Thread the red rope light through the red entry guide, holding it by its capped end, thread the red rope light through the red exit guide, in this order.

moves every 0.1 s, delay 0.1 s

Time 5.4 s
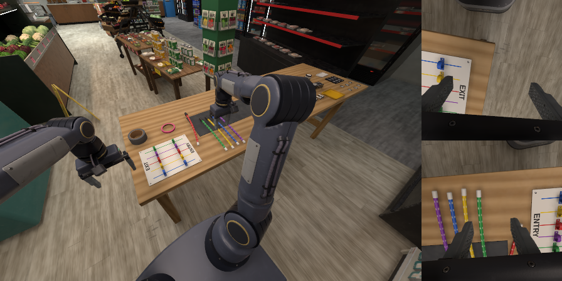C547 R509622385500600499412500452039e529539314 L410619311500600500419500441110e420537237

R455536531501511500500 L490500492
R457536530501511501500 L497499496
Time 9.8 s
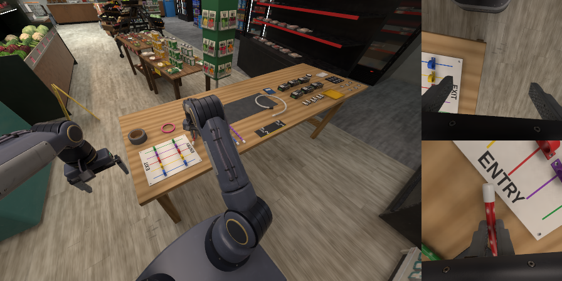C547 R474660402500600499401500514011e497565338 L408619309500600500419500441110e419536235

R488501482500532500500
R489504482500530500500
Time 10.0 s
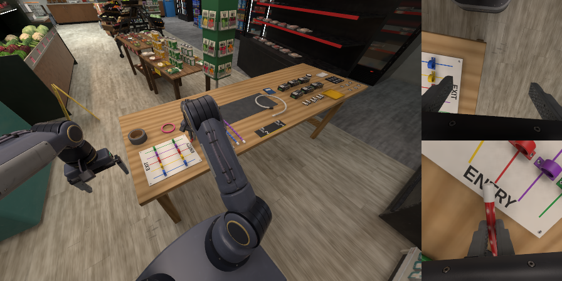C547 R471660398500600499409500541011e492563333 L408619309500600500419500441110e419536235

R491507485500527500500
R492508488500523500500
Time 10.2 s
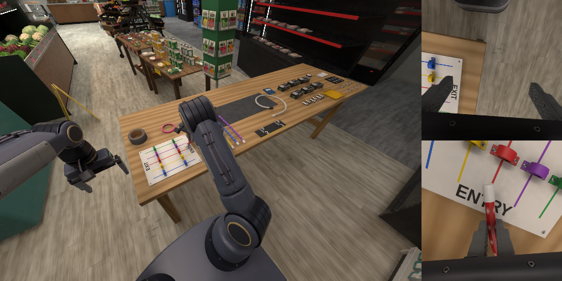C547 R469662395500600499419500558011e489562331 L408619309500600500419500441110e419536235

R495507491500517500500
R497506494500510500500
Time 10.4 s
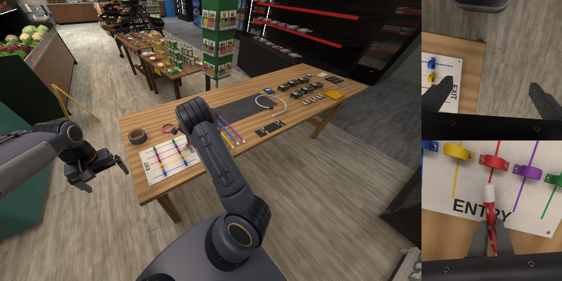C547 R468664393500600499427500568011e487563330 L408619309500600500419500441110e419536235

R499503497500505500500
hold
